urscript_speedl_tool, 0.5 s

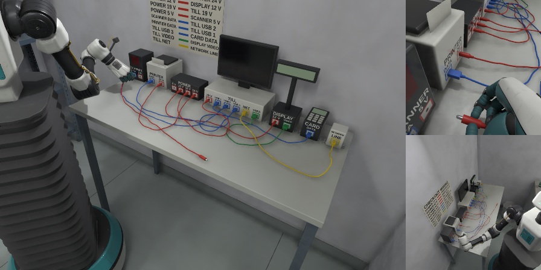R -374 652 1388, 17 88 45, 82 13 -56, 1, tips 18 35 106, 19 56 108, 6 45 63, -10 43 56, -22 41 51. Base. Camera 695, 2 59 81, 100 -3 0

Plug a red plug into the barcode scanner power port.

speedl(in_tool([0.054, 0.005, 0.073, -0.02, -0.08, 0.01]), a=5)
rq_move(254)
set_thumb([0.000, 0.010, -0.004])
set_index([0.001, -0.007, -0.005])
set_middle([0.000, 0.000, 0.000])
set_ring([0.000, 0.000, 0.000])
set_little([0.000, 0.000, 0.000])
set_base([0.000, 0.000, 0.000])
